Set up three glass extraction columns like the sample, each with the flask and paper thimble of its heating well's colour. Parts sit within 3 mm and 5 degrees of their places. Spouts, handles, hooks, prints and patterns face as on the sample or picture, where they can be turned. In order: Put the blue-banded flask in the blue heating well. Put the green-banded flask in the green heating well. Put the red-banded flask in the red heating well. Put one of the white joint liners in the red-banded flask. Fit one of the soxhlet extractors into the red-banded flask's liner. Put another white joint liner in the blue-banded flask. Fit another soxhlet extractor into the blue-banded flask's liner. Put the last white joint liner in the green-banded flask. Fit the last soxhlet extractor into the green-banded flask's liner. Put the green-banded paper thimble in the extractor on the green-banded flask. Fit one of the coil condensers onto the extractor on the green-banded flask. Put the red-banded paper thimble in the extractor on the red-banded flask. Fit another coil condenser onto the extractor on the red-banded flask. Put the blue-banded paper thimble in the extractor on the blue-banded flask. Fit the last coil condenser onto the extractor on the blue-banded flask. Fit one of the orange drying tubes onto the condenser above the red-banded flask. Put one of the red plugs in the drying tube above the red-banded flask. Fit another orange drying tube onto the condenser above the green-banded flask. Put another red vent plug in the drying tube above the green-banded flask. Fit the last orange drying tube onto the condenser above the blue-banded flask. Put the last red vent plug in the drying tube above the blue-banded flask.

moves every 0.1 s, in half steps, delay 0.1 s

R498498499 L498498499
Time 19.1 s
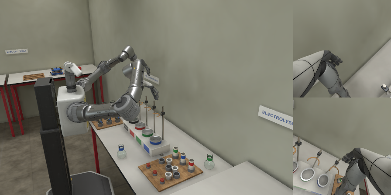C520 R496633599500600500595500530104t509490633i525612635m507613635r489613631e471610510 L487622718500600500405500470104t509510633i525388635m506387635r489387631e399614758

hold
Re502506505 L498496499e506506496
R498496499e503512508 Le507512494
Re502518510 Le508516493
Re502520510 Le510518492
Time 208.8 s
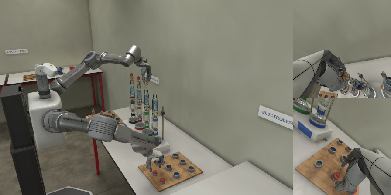C520 R507716529500600500584500554032t513517634i516584636m506547580r489544571e449611458 L496609629500600500444500417022t515469634i526431635m507432635r489453560e401576649

R495528502t501510500i500490500 L493518501501500498500t501483495
R496526503t502511500i500489500 L496522500t501483495
R496516503t502511500i501489500 L496524500t501483495
Rt502511500i501489500 L496524500t501483495
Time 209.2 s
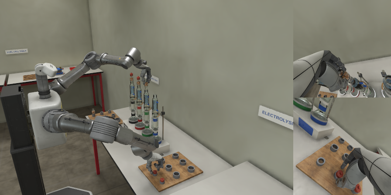C520 R506721529500600500584500554017t515527635i516574636m507547580r489544571e451613460 L496613629501600500444501417022t515469634i526431635m507432635r489453560e401577651

Rt500503500i500494500 L496524500t501483495e507508499
R497498501t500504498i500495498 L497524501t501483495
Rt501511496i502488495m500500497r500500498 L497516501t501483495
Rt502518494i503483494r500500497 L497508501t501483495
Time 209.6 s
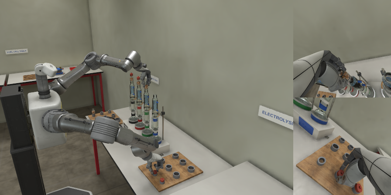C520 R506722529500600500584500554010t515531635i516568636m507547580r489544571e451614460 L495618629501600501444501417022t515469634i526431635m507432635r489453560e401578652

R497498501t502520494i503482494m500500496r500500497 Lt501483495
Rt502519494m500500497r500500497 Lt501483495
Rt502519494m500500497r500500497 Lt501483495
Rt502519494m500500497r500500497 Lt500483495
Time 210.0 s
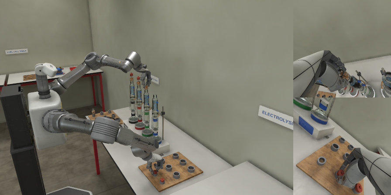C520 R506722529500600500584500554008t516533634i517566635m507547576r489544567e451614460 L495618629501600500444501417022t515469634i526431635m507432635r489453560e402578652

Rt502518494m500500497r500501497 Lt500483495
R497494501t502518494m500500497r500501497 Lt500491498i499504499m500504499
R497488501t502518494m500500497r500501497 Lt500499500i500501500m500501500
R497478501t502518494m500500497e497486501 L497500501t500501500i500499500m500499500
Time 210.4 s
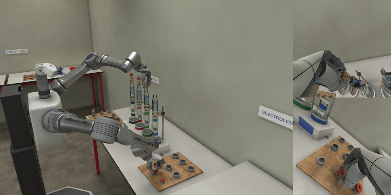C520 R506721529500600500584500555008t516533634i517567636m507547572r489545563e451613460 L495618629501600500444501417022t515470634i526431635m507431635r489453560e402578652

R497466501t502518494m500500497r500501498e494482499
R497454505t501518494m500501498e489480495 L496492500t500500499i500499500m500499500
R497446507t501518495m500501498r500501499 L496480500t500501500i500499500m500499500
R495436515t501518495 L496462500t499504500i500494500m500494500
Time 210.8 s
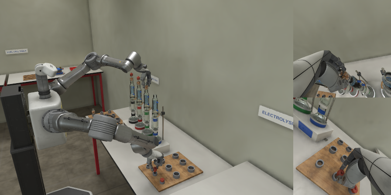C520 R506714530500600500584500554008t516533634i517567636m507548568r489546561e447609458 L496617629500600500444501417026t515472634i526429635m507430635r489453560e401577652

R491430529t501518494 L496448500t499508500i500491500m500490500r500502505
R489430537t501518494 L488440506500498500500t498510500i500489500m500488500
R487432545t501518494 L476436517500494500500t498511500i499489500m500489500r500501506
R487432549t501518494i503481493 L456444536500490500500t498510500i499490500m500490500r500501506e473470514
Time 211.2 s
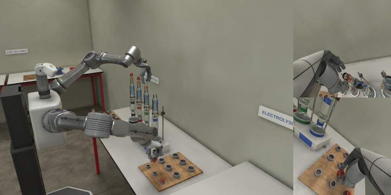C520 R505699536500600500584500554008t516533634i517567636m507548568r489546560e445605457 L494606630500600500445500417046t513481634i526418635m507418635r489455565e400574649

R488434552t501518494 L432458554500488500500t499506500r500501505e457466544
R487436554t501518494 L417476567500484500500r500501504e448474566
R487436556t501518494 L412492571500484500500e445482573
R487438554t501518495 L414504572499486502500e435478566
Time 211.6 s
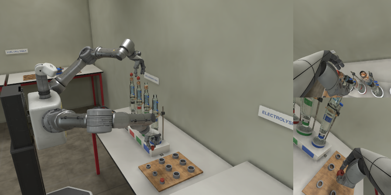C520 R503687545500600500584500554008t516533634i517567635m507548568r489546560e446601460 L482599640501600500452501412061t512488634i525411635m507410635r489456570e391568659

R486438551t501518495 L416516573499486502500e429476559
R487436549t501518495 L417528571499484502500e434488559
R488434552t502519494 L420538570501484503500
R489434550t502519494 L424548570501484503500
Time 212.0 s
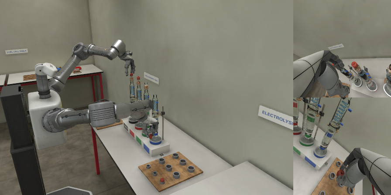C520 R500673557500600500584500554009t516532634i517566635m507548568r489546560e449597465 L464603655501600500462501407062t512489634i525410635m507410635r489456571e375563674

R489434550t502519494e511470537 L429556568499484502500
R488434548t502519494 L434562564499484502500
R488432548t502519494 L435566562499484502500
R489434546t502519494 L436568560499482502500e458524546
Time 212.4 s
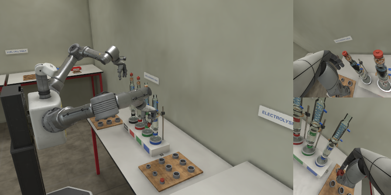C520 R498659568500600500584500554009t516533634i517566635m507548568r489546560e451591472 L449615670501600500473500404062t512489634i525410635m507410635r489456571e362567687

R489432546t501519494 L436570558499480502500e459524540
R489432546t501519494 L435570557499478502500
R489432546t501519494 L433568556500476500500
R491432547t501519494 L431564556502472501500
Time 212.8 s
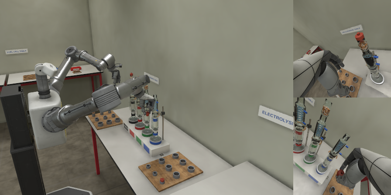C520 R496645578500600500584500554009t516533634i517566635m507548568r489546560e452585480 L436630683500600500488500401062t512489634i525410635m507410635r489456571e352573697

R491434547t501519494 L427560556502468501500
R493434548t501519494e503468550 L423558554499464502500
R492436549t501519494 L423554554499464502500
R493436552t501519494 L421554558499466502500
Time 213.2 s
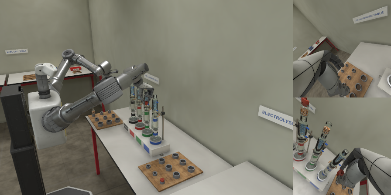C520 R495631588500600500584500555009t516533634i517566635m507548568r489546560e453579489 L420644695501600500512500401062t512489634i525410635m507410635r489456571e341580705

R494440555t501519494 L421552558500466500500e450526520
R497442556t501519494 L423552558502468501500
R497444556t501519494 L428552558502472501500
R499448562t501518494 L429556559499476502500
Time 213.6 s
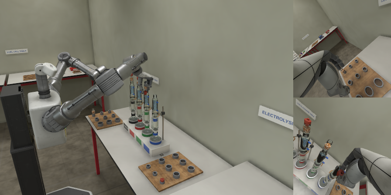C520 R494617600500600500584500555009t516533634i517566635m507548568r489546560e453573501 L403656708501600500536500407062t512489634i525410635m507410635r489456571e329586710

R500452564t501518494 L430558562499480502500
R500454564t501518494 L433560561502482501500
R500456564t501518495 L434562559502484501500
R501464563t501518495 L436564558500484500500
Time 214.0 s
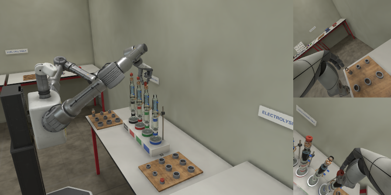C520 R495607614499600500584501554009t516533634i517566635m507548568r489546560e453569516 L388669722500600500551500414062t512489634i525410635m507410635r489456571e317595713

R504474557t501518495 L438566559501486498500
R504488546t501519494e493498556 L444570557503488499500
R502502532t501519494 L448574553502490501500
R501510516t501519494 L457576544502490501500
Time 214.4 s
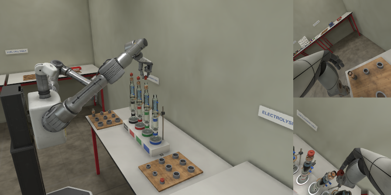C520 R495601628499600500584501555009t516532634i517566635m507548568r489546560e452568531 L375685735500600500560500420062t512489634i525410635m507410635r489456571e307602714

R501514503t501519494 L467574531503492499500
R499512497t501519494 L481564517
Rt501519494 L493542505501498498500
Rt501519494 L497522501
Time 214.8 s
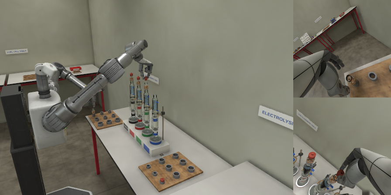C520 R495604630500600500584500554009t516533634i517566635m507548568r489546560e452569533 L368701743500600500564500423062t512489634i525410635m507410635r489456571e307607716

Rt501519494
Rt501519494
Rt501519494
Rt501519494
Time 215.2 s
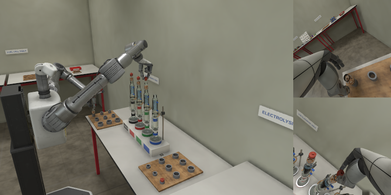C520 R495604630500600500584500555009t516533634i517566635m507548568r489546560e452569533 L367704743500600500565500424062t512489634i525410635m507410635r489456571e308607716

Rt501519494 L499498497
Rt501519494
R499498493t501519494 L501498494
R500500491t501519494 L503496493
Rt501519494 Le515494501
R500498496t501519494
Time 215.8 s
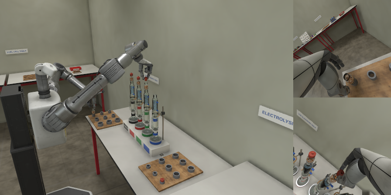C520 R495604630500600500584500555009t516533634i517566635m507548568r489546560e452569532 L368704743500600500565500424062t512489634i525410635m507410635r489456571e308608716

Rt501519494
Rt501519494
R499500497t501519494 L498506499t501495500i500504500m500503500
R500508496499500502500t501519494 L498520499t501492500i500507500m500507500e513516506
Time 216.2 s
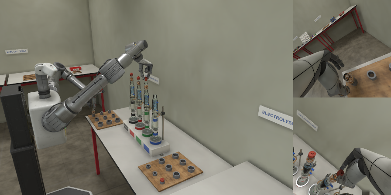C520 R495604630500600500584500555009t516533634i517566635m507548568r489546560e452569532 L368705743500600500565500424060t512488634i525411635m507411635r489456571e309607716

R500514496t501519494 L500530500t502490500i500510500m500510500e518524509
R499518497t501519494 L500536500499500502500t502489500i500510500m500511500
R499520497t501518494 L499532497t502490500i500511500m500511500
R500522496t501518494 L499520497t501491500i500511500m500511500
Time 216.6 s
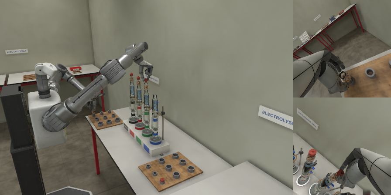C520 R496608630499600499584501555009t516533634i517566635m507548568r489546560e453570532 L368712743499600499565500424037t514476634i525423635m507422635r489456571e311610717

R500518496t501518494 L499510497t501491500i500511500m500510500
R500518496t501518495 Lt501492500i500505500m500505500
R501516498t501518495 Lt500499499i500502499m500501499
R501514498t501518495 Lt500492498i499505498m500504498r500500498
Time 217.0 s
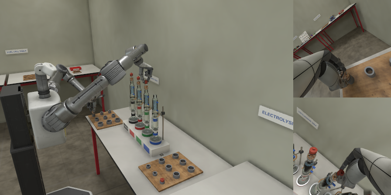C520 R496611630499600500584501555009t516532634i517566635m507548568r489546560e454571531 L368714743500600500565500424024t515471635i526430636m507431636r489456571e313611718

Rt501518495i503482494 Lt501485495i499508497m500508496r500500497
Rt501518495 Lt501482495i499509498r500500497
Rt501518495 Lt502482495i498510497m500509497r500500497
Rt501518495 Lt501482495r500500497
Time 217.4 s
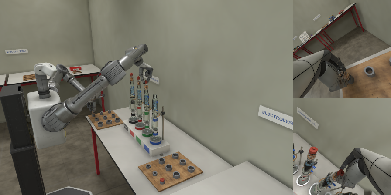C520 R496611630499600500584501555009t516532634i517566635m507548568r489546560e454571531 L368714743500600500565500424022t515470634i526431635m507432635r489456568e313611718

Rt501518495 Lt501488497i499507498m500506498r500500497
Rt501518495 Lt501488497r500500497
Rt501518495 Lt501487497r500499497
R500506496t501509498i501491497 L499492497t501487497r500499497
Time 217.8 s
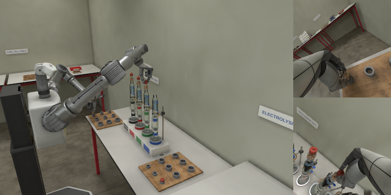C520 R496611630499600500584501554009t516532634i517566635m507548568r489546560e454571531 L368714743500600500565500424022t515470634i526431635m507432635r489456564e313611718

R500504496t500501500i500499500 L499482497
R499502497t500499500i500501500 L501466498t501487497r500499498
R499498497 L501448498
R499492497t500499500i500501500 L504436491502504501500
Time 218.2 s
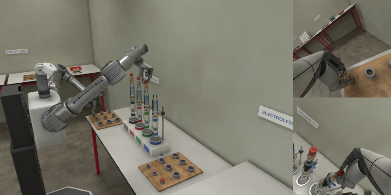C520 R496611630499600500584501555011t515530634i517568636m507548568r489546560e454571531 L368709743500600500565500424022t515470634i526432635m507432635r489455561e311610717

R497484496i500501500 L516428477500512500500t501486496m499506498r500499499
R498474495t499496500i500505500m500500501r500500501 L531424459500520500500t502484496i498508498m499507498
R500464496t499492500i500509500m500500502r500498505 L542426445500524500500t502482495i498509497m499508497
R503464488502502501500t498490500i499511500m500499506r500499506 L552432434500526500500t502482495i498510497
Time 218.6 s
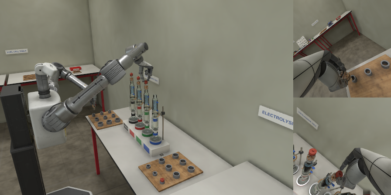C520 R496607630499600499584501555016t515528634i517571636m507548568r489546561e454570532 L373694737500600500556500417022t515470634i526431635m506432635r489454560e306606715

R506476474500504500500t498491500i499511500m500500506r500499506 L558438430500526500500t502482495e534474499
R511490454500504500500t499495500m500500507r500499506 L562442428500526500500t502482495
R518502435500506500500m500500506 L562444426500526500500t502482495
R522514422500506500500m500499505 L561446425497526501500t502482495
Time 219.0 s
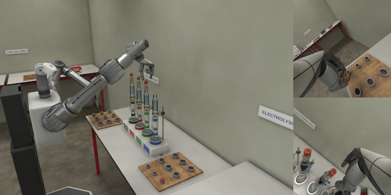C520 R498603623499600500585501552032t513518634i516584636m507548576r489544569e453569528 L386681722500600501539501408022t515470634i526431635m506432635r489453560e312601715

R523524416500506500500r500500501e504508431 L562448426497526501500t502482495
R521530415500506500500 L564448427500526500500t502482495
R518534416500506500500 L564448427500526500500t502482495
R518538417500506500500 L563448428498524499500t502482495e568464484
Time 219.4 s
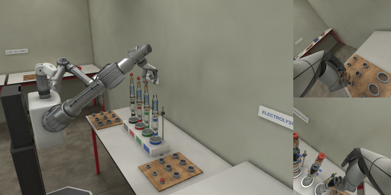C520 R503609605499600500588501548032t513517634i516584636m507547580r489544571e454571513 L400669706500600501520501402022t515470634i526431635m506432635r489453560e324596714

R517544419500506500500 L565446429498524499500t502482495e568462479
R513548422500504500500 L565446429500526500500t502482495e567464477
R511550426498504499500 L562446430500526500500t502482495
R508554428498504499500 L562444432498524499500t502482495
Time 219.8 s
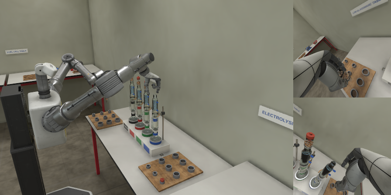C520 R507619588500600500589500545032t513517634i516584636m507547580r489544571e454575496 L414658691499600501501501400022t515470634i526431635m506432635r489453560e338588710

R504560431500504500500 L562442432498524499500t502482495
R503562435500504500500 L560442431500526500500t502482495
R502564436 L558440430501526498500t501482495e551466463
R503564439500502500500 L555438431499524497500t501482495e546466460
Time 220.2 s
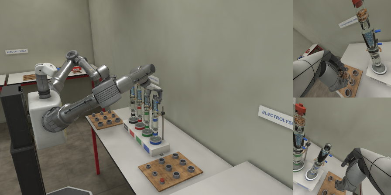C520 R508633574500600500591500542032t513517634i516584636m507547580r489544571e452582483 L428646676499600501482500402022t515470634i526431635m506432635r489453560e350581703

R502568441500504500500 L553434432498524499500t501482495e546470460
R503568444 L553434432498524499500t501482495e546472460
R503568444499502502500 L550436433498524499500t501488497i499507498m501505498e544474459
R505570443499504502500 L550436433501524498500t501487497i499508498e543476456
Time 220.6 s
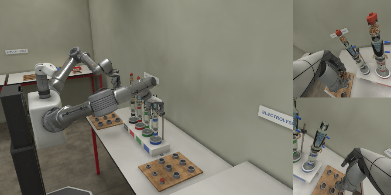C520 R509648561500600500591500540032t513517634i516584636m507547580r489544571e450588472 L440632661499600500464500407022t515470634i526431635m506432635r489453560e360573694

R505568443500504500500 L553436432501524498500t501484496m500506498e544480455
R505568443 L555440431499524497500t501482495i498510497m499508497e545482453
R505568443500502500500 L557444432498526499500t501482495
R507566444500504500500 L562446432498526499500t501482495
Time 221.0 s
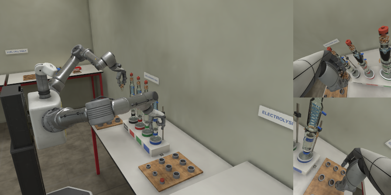C520 R511664548500600500592500538032t513517634i516584636m507547580r489544571e447594464 L453618645499600500448500415022t515470634i526431636m506432635r489453560e370568684

R508566442498504499500 L565452434499526497500t501482495
R506564441498504499500 L570460434501526498500t501482495
R506564441500504500500 L573466435501526498500t501482495e555504437
R505564438500504500500e490516484 L578470435499526497500t501482495e555508437
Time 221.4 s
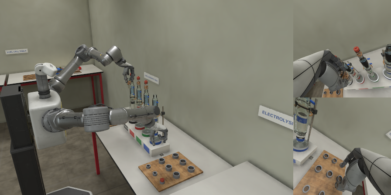C520 R513679535500600500593500536032t513517634i516584636m507547580r489544571e444600458 L468609630499600501432500427022t515470634i526431635m506432635r489453560e381567672

R505562438500504500500e491512487 L581476439499526497500t501482495e557516437
R504562440 L583482442499528497500t501482495e559522433
R506566441501504498500 L587488444499528497500t501482495e559530428
R505570444 L588494442499528497500t501482495e558534421
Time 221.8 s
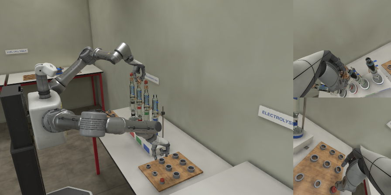C520 R515693521500600500594500533032t513517634i516584636m507547580r489544571e441603454 L486604616498600500418499442022t515470634i526431635m506432635r489453560e393569657

R503572453500504500500 L590500443499528497500t501482495
R500568462 L582508450500528496500t501482495
R500560478 L570516461500526496500t501482495
R498546490 L548520474500520496500t501482495
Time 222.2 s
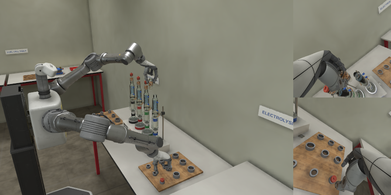C520 R516709511499600500595500531032t513517634i516584636m507547580r489544571e442607453 L506605604498600501408499461022t515470634i526431635m506432635r489453560e405577639

R497530496 L523524489499512497500t501482495
R496514500 L504518500499506497500t501482495
R496502503 Lt500488497i499508498m500505498
Lt500488497
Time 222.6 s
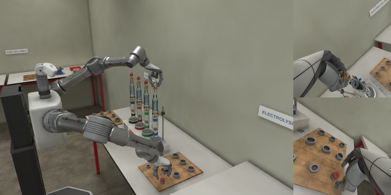C520 R516716510500600500595500531032t513517634i516584636m507547580r489544571e445610455 L511609601499600500405499469022t515470634i526431635m506432635r489453560e409582633

Lt500488497
Lt500487497
Lt500487497
Lt500487497
R496496505 L493498505t500487497
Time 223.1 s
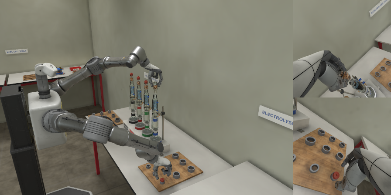C520 R516716510500600500595500531032t513517634i516584636m507547580r489544571e445610455 L511609601500600500405500469022t515470634i526431636m506432635r489453560e409582634

R495496506 L492498507t500487497
Lt500487497
Lt500487497
Lt500487497
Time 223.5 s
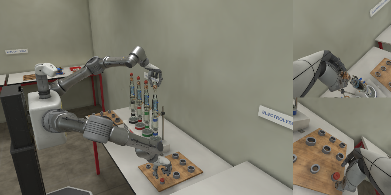C520 R516715511500600500595500531032t513517634i516584636m507547580r489544571e445610455 L511609602500600500405500469022t515470634i526432636m506432635r489453560e409582635

Lt500487497
R497506501t501504500i500496500 L494502499t500487497
R497520501498502499500t501507500i500493500 L492510498t500487497
R496528503t502510500i500490500 L493518501t500487496
